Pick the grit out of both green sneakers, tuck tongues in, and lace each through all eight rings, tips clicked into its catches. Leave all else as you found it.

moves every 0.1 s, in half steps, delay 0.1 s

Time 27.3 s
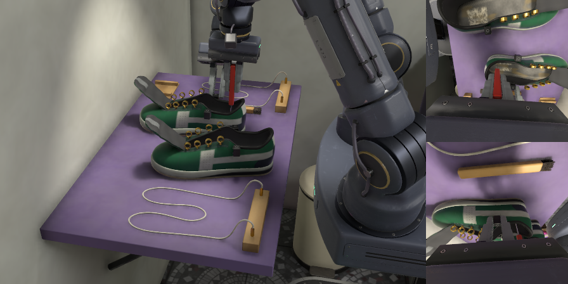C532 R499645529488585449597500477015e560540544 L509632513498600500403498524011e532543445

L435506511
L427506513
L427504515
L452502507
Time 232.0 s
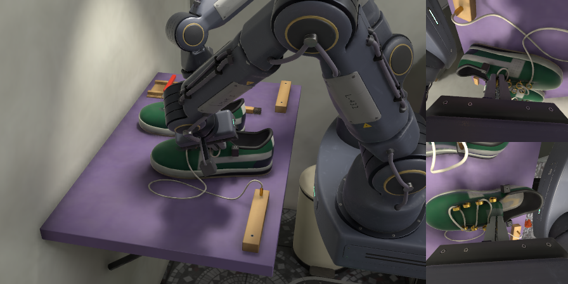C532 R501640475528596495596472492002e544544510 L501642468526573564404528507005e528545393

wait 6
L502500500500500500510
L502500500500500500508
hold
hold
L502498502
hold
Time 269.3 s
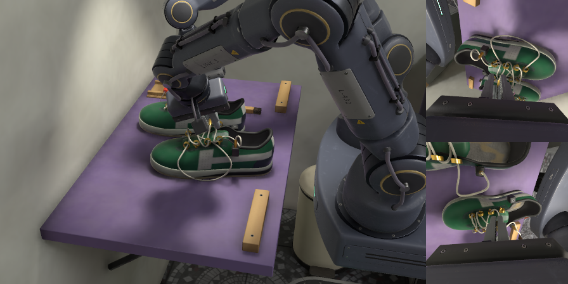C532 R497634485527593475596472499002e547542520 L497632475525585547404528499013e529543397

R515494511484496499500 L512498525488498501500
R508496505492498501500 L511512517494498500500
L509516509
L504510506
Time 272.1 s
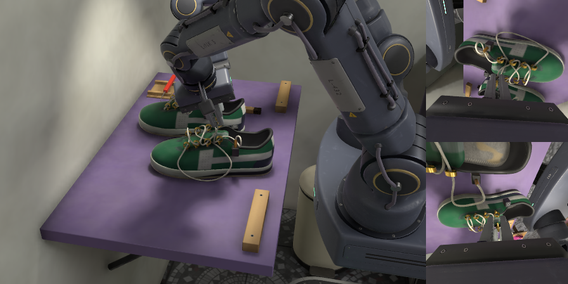C532 R499634489526586456596472503013e549543532 L500635478526592530404528497005e525543408

R506520506462510499500 L501504492456512499500
R504512502476508500500 L502498496470508500500
R502502500490504501500
hold
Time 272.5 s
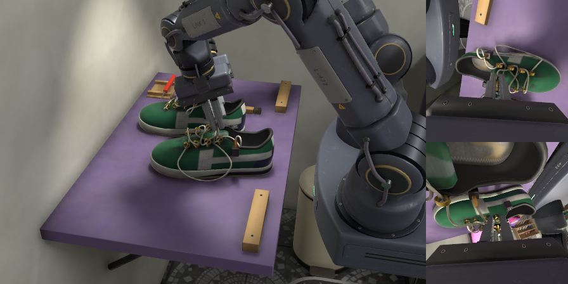C532 R500638491523573435596472503013e547546539 L500636477528596503404528497005e523544417

hold
R502500500
L502504504502500500500
R504502500 L505510508504500500500
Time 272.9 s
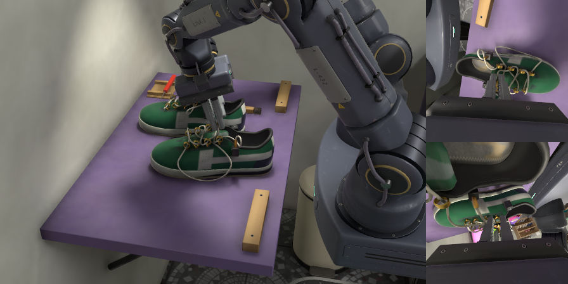C532 R500638491523573435596473503013e547546539 L500636477528596503404528497005e523544417

R504506500 L505514512506498500500
R506510498 L505512514508498499500
R506512496 L503510514510498501500
R506512496 L503508514510498501500
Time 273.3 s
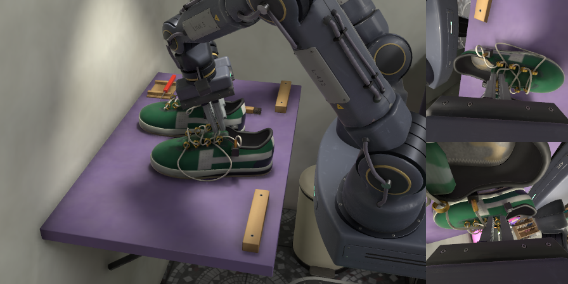C532 R501640490523573435596472503013e546547539 L501639479528596508404528497005e522545417

R504510498 L503504514502498500500
R504508498 L503502514496500500500
R504506500 L503500510492502501500
L502500506494502500500
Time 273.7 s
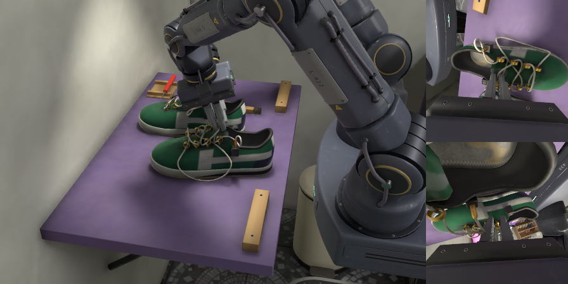C532 R501642490523573435596472503013e545547539 L501640482528596509404528497005e521545419

L500500502496502500500
R502498498
hold
hold
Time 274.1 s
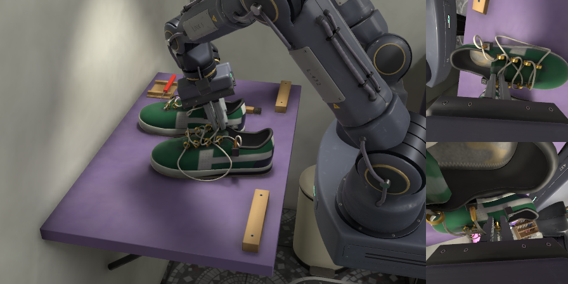C532 R501642490523573435596472503013e545547539 L501640483528596506404528497005e520546421

hold
hold
R502500500500500500487
hold
L502498500
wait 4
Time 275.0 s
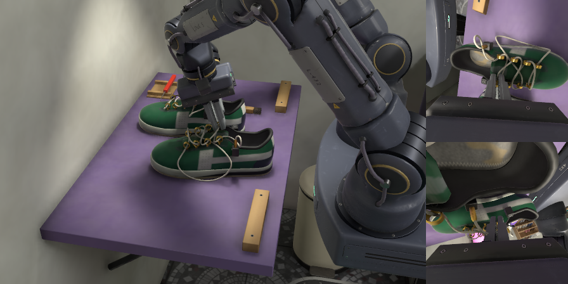C532 R501642490523573435596472503002e545547539 L501640483528596506404528497005e520546421

hold
hold
L502498500500500500510
L502498500500500500508
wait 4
R502498502506498500500 L502496498
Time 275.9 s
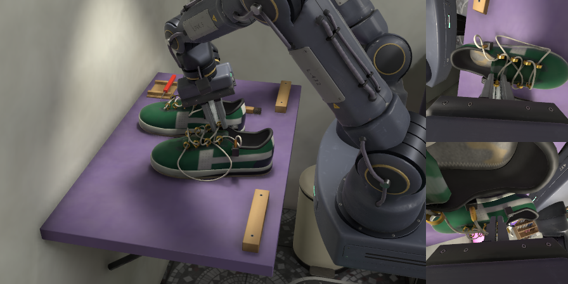C532 R501642490523573435596472503002e545547539 L501640483528596506404528497013e520546421

R501498510514494501500 L500490498
R499498520526492500500 L498482496
R498496530534490502500 L496478496502500500500
R498494532534490502500 L504484494508500505500
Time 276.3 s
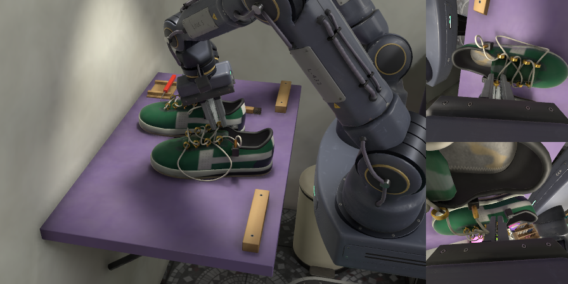C532 R501642493525580446596472503002e547545535 L500637482528596506404528497013e521545420

R498492528530490502500 L517498487517502513500
R498488522528492502500 L525512484521502516500
R497486518526494502500 L521522484519502513500
R499480518528494504500 L513522489513502509500
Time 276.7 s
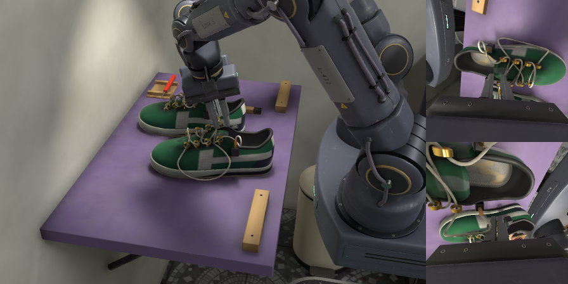C532 R501641498527589464596472504002e548543531 L503637480521597515402521500013e526542413

R501472518533496512500 L506516494
R501462518535498517500e544470465 L504508498
R503456520536500519500
R502450522529500516500
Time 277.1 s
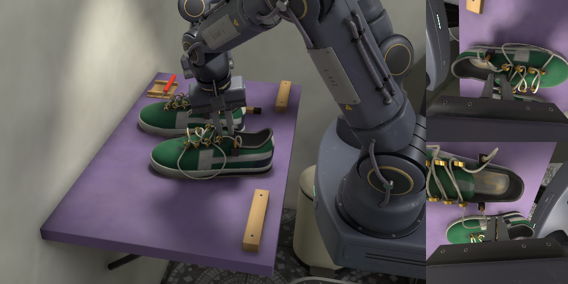C532 R500635502521597486598479500002e554539524 L504641479517596521402517502013e527541410

R502448522519500513500
R500448522513500509500
R500448522511498509500
R500448522509498507500
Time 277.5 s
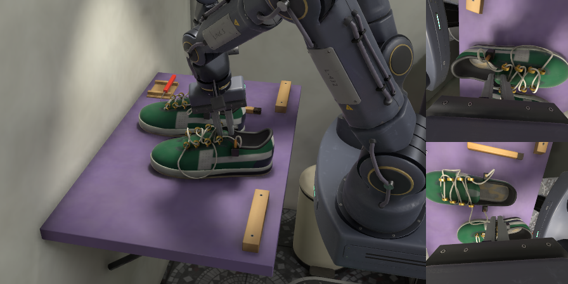C532 R500624507511599502599489497002e564534523 L504641479517596521401517502013e527541410

R500446522509500507500
R500446522509500507500
R500446522509498509500
R499450520509498509500
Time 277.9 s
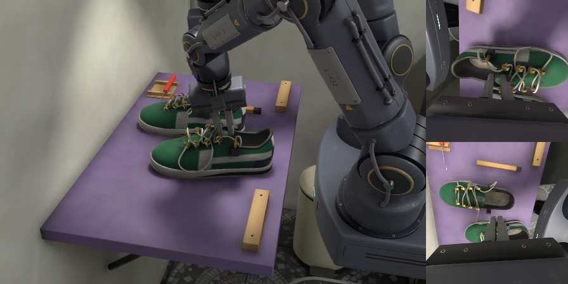C532 R500613512505599509600495498002e570532526 L504641479517596521401517502013e527541410

R499456518509500507500
R504478504496502502500 L504488498502500498500
R511514479473504494500 L504464496506498498500
R517544457453506485500 L503440490516496495500
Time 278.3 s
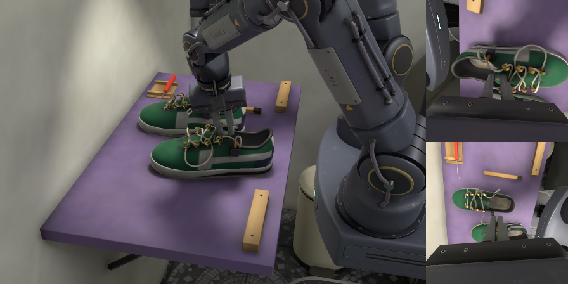C532 R500606514502600509600498497002e573532528 L504639479518596522402518503013e529541408

R522558440437508483500 L505428482531492490500
R525562432428510481500 L505430482541490485500
R525558434430510481500e462516523 L505444492537492487500
R522554438432510481500 L505464512527494490500
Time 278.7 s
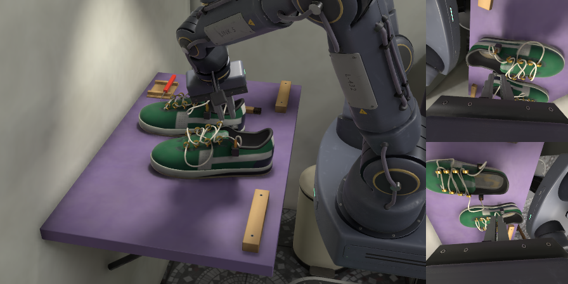C532 R504618501513593465599484495002e567534533 L505626476523587543403525502013e537538396

R518548445437510485500 L506488532
R515536459449508488500 L507506540504500498500
R510522475469506492500 L509516535
R507508487486502497500 L508518524
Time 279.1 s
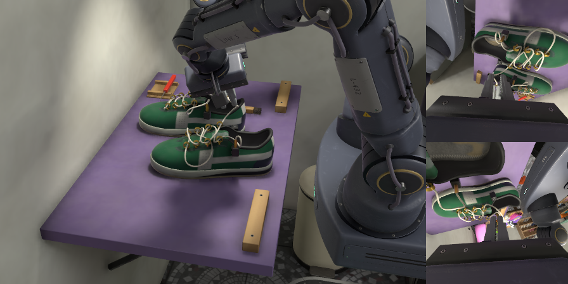C532 R507627492518572433596474498002e559538537 L506623481525582551404528502013e535539397

R504502494 L507516514
R502500498500500500500 L506508506
L504504502
L502500500
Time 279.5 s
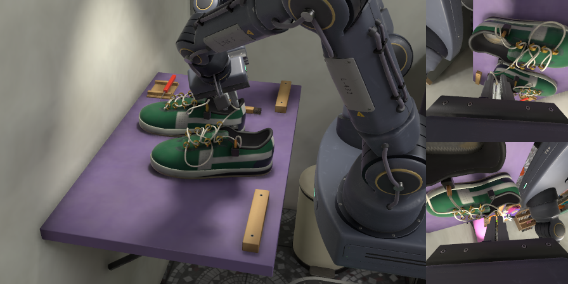C532 R507628490518567428596472498002e557539538 L507627484525582551404528502013e532540399

hold
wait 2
L502498500500500500487
hold
hold
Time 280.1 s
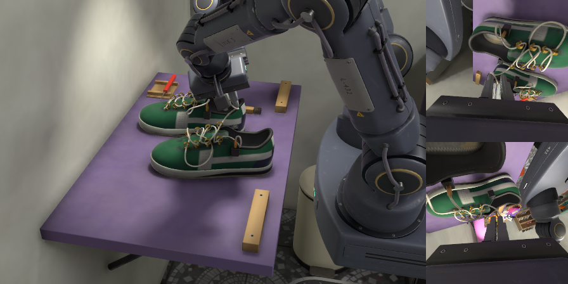C532 R507628490518568429596472498002e557539538 L507627484525582551404528502013e532540399

hold
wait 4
R502500500500500500511
hold
hold
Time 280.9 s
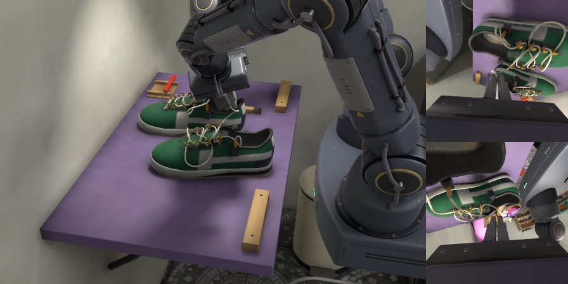C532 R507628490519567429596472499002e557540538 L507627484525582551404528502005e532540399

hold
hold
R502498500
R502496506
R503494518
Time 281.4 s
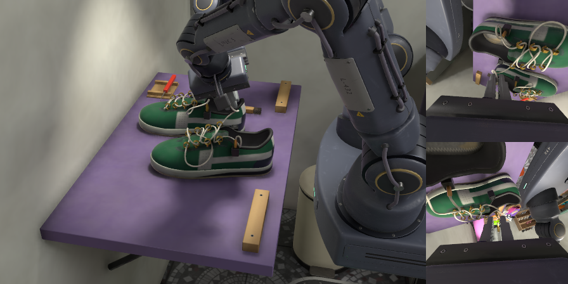C532 R507628490519567429596472499013e557540538 L507627484525582551404528502005e532540399

R506490534502500502500 L502500500496494498500
R515484547509500507500 L502502502489486493500
R530474552515498513500 L504502504477474486500
R544466547524496520500 L506504504464460477500
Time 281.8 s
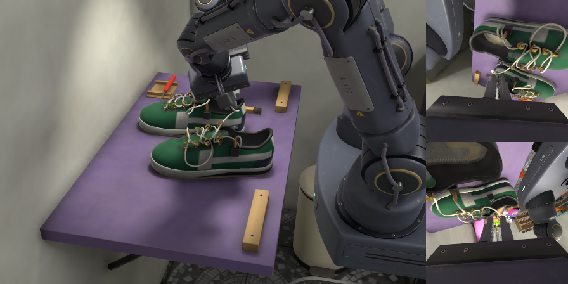C532 R508626497517569430596474498013e561538540 L507627485525583549405530497005e532540400

R547462539526496522500 L506504506456450473500
R542466529524496520500 L508506505452446471500
R534472524519498517500 L508504505452446471500
R528478520517498515500 L508504505452444469500
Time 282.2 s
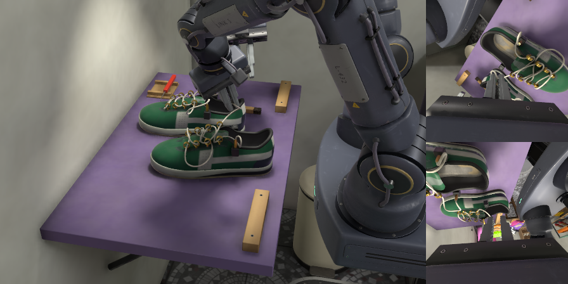C532 R518619506507583444599490497013e585532541 L508628486528591529422539452005e531539413

R521484515513498509500 L510502505454444469500
R515488509508498505500 L511502507454446471500
R510490505506498504500 L511502507452446471500e483516567
R510492503504498504500 L513500507452446469500e483520565
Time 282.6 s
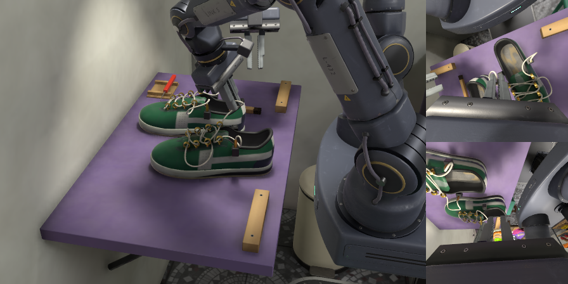C532 R522616509502587452600497497013e592532542 L510629487540591511456529415005e527541426

R508492503504500504500 L513502507456450471500
R508494503504500504500 L511506507462456477500
R506496502 L508514505473468484500
R504496500 L506520504483480489500
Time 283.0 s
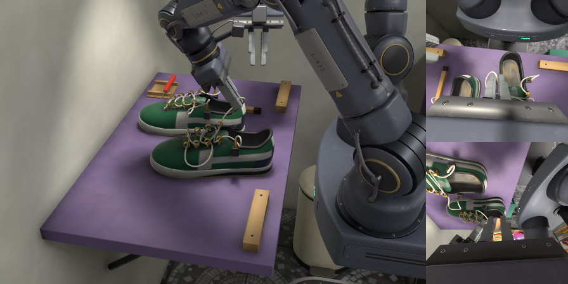C532 R523614510500589454600499498013e595532543 L512630489554584500492505400005e524546435

L504524500492490495500
L502520498
L502512498
hold
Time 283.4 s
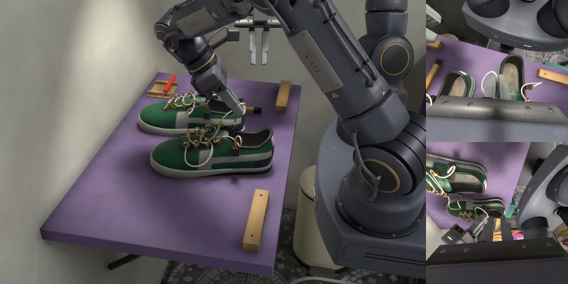C532 R523614510500589454600499498013e596532543 L512634489557582499498500400005e522548437

hold
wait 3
R502500496 L502500496
hold
hold
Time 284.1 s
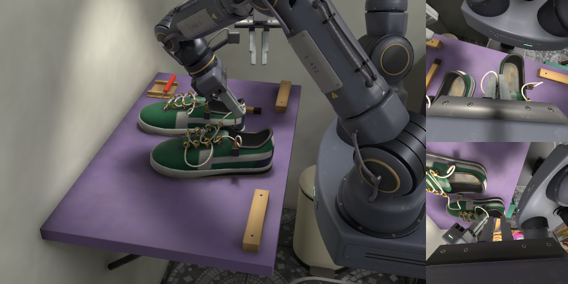C532 R523614510500589454600499498013e595532543 L512635489557582499498500400005e522548437

hold
L500502502
L500504502
L500508502
L502510500
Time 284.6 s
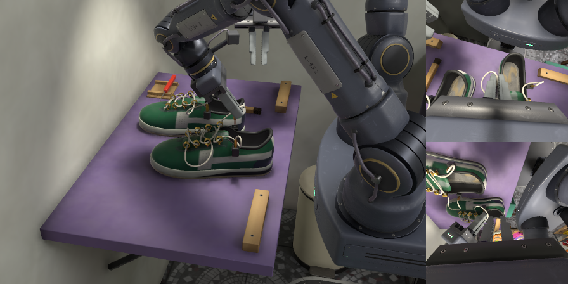C532 R523614510500589454600499498013e595532543 L512636490557582499498500400005e522548438

L502510498
L502506498
hold
L502502500
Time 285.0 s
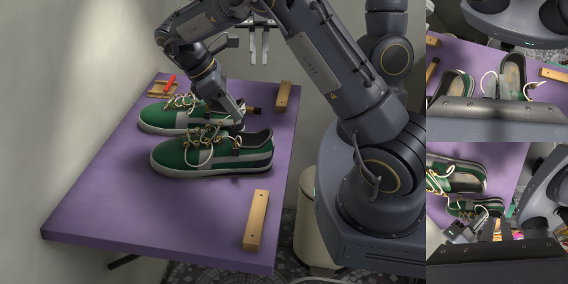C532 R523614510500589454600499498013e595532543 L512637490557582499498500400005e521549438

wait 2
L502504500
L502508500
L502512500
L502516498
L502518498
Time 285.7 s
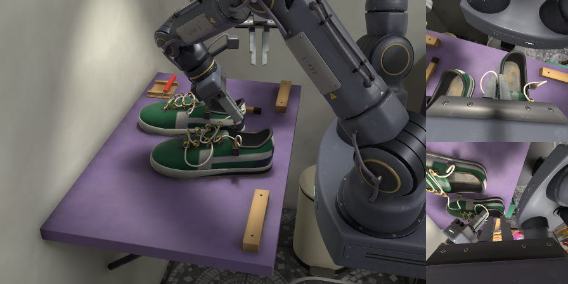C532 R523614510500589454600499498013e595532543 L512638490557582499498500400005e521549439

L502520498
L502522500
L502520500
hold
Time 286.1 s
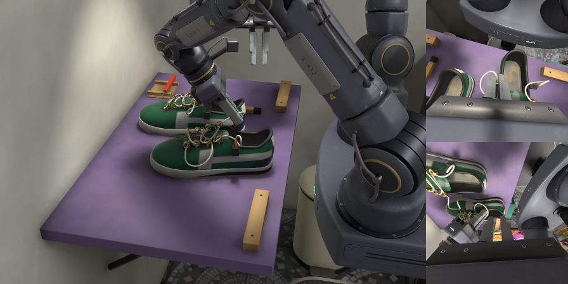C532 R523614510500589454600499498013e595532543 L512640490558582499498500400005e520550439

L502512498
hold
hold
L502500500500500500500
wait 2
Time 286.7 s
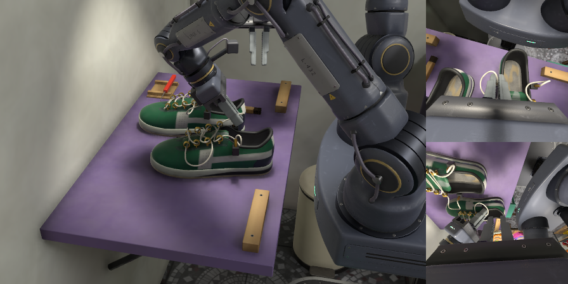C532 R523614510500589454600499498013e595532543 L512640490558582499498500400005e520550439

hold
R504498498 L502498498
hold
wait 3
R502500498500500502527 L502498500500500500535
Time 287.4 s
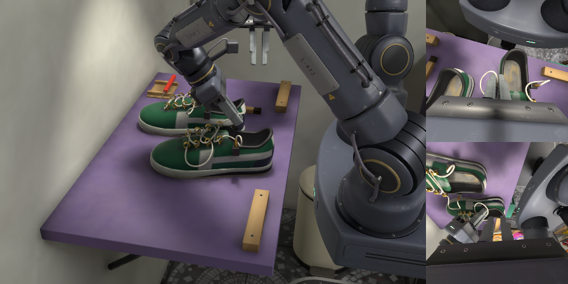C532 R523614510500589454600499498013e596532543 L512640490558582499498500400005e520550439

hold
hold
hold
hold
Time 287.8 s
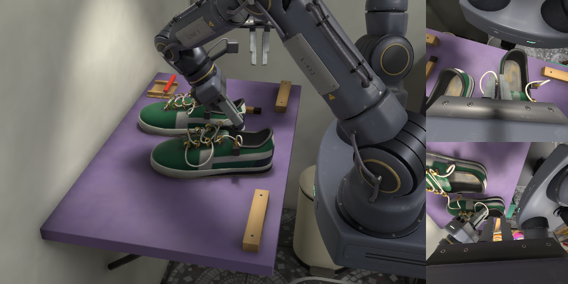C532 R523614509499589454600500498027e596532543 L512640490558582499498500400021e520550439

hold
hold
R502498500 L502500498
L500500498
L496500496
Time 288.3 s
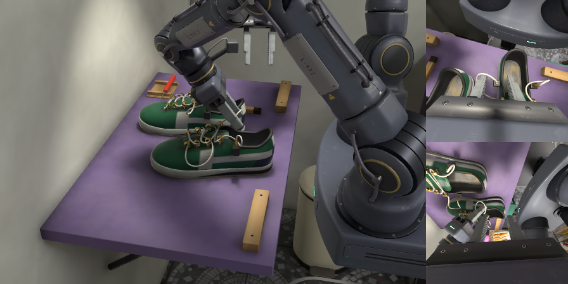C532 R523614510499589454600500498040e596533543 L512640490558582499498500400040e520550439

L488488497500500506500
L482468497501500512500
L480446495502502522500
R502496500 L479434487502504534500
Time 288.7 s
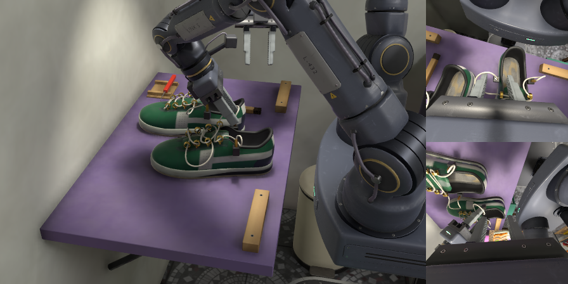C532 R523614510499589454600500498040e596533543 L508634489551586499497500400040e523547437

R504494506 L478432470505514538500
R505490514 L474440446506526534500
R505486520 L471446428508536527500
R506484524 L470450416508540524500
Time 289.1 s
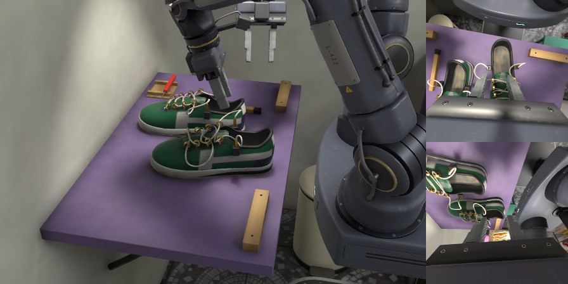C532 R524612512499589454600500498040e598533543 L502622480528596498481503402040e534537426

R508482525 L469454410508544524500
R508482525 L469454410508546524500
R508482525 L469452410508546524500
R506484526 L470454414508542522500
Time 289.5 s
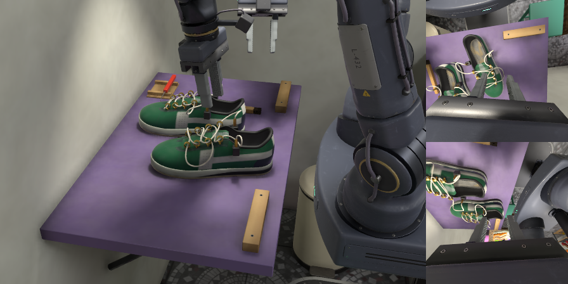C532 R525609518499589454600500498040e600533544 L496612462511599498450503413040e543533410

R506486522 L472460424505538518500
R505490514 L482472445503528514500
R505492508 L490484471503516508500
R502496504 L497492488
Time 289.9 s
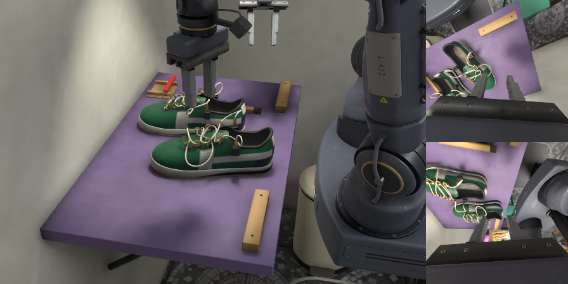C532 R526607521499589454600500498040e601533544 L491606450500600500434500425040e550532402

hold
R502500500
hold
hold
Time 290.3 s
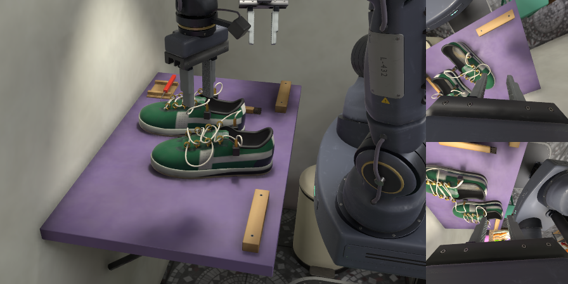C532 R526607522499589454600500498040e602533544 L491606449500600500433500426040e551532401

hold
hold
L502500500
hold
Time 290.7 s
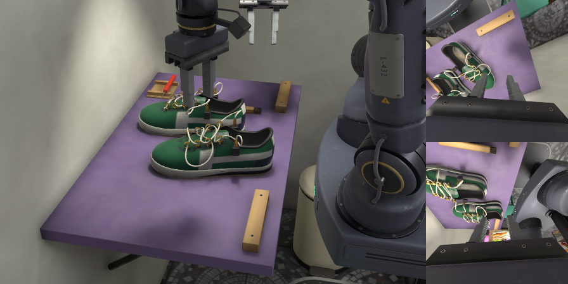C532 R526607522499589454600500498040e602533544 L491606449500600500433500426040e551532401

hold
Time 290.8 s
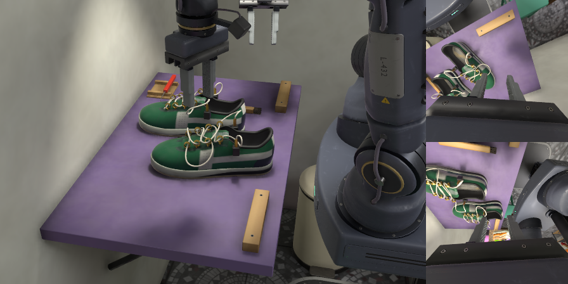C532 R526607522499589454600500498040e602533544 L491606450500600500433500426040e551532401

hold
hold
hold
hold
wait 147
done
